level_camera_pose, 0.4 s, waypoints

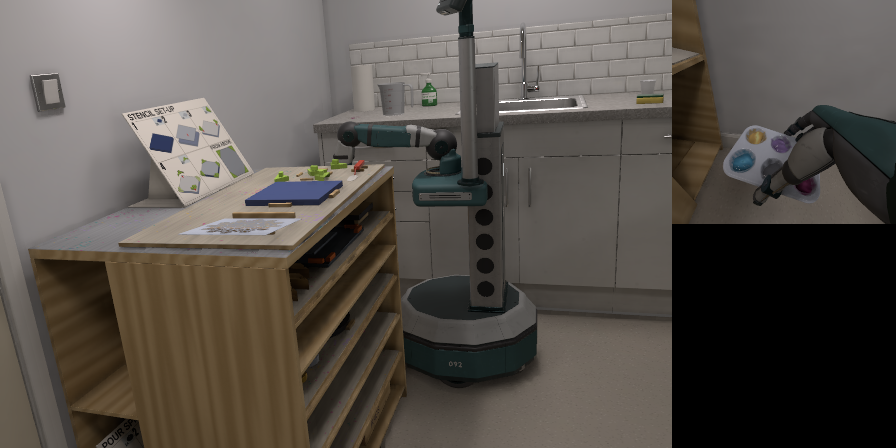R -180 840 2242, -29 89 -35, -77 0 64, 61, tips 15 -6 125, 15 95 126, 6 46 63. Base. Camera 1227, -3 28 96, 100 9 0
R455710810471589465423500564061t500500500i500500500m500500500 B500500500

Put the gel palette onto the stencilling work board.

R455685810471589465423500564045t500510502i500491501
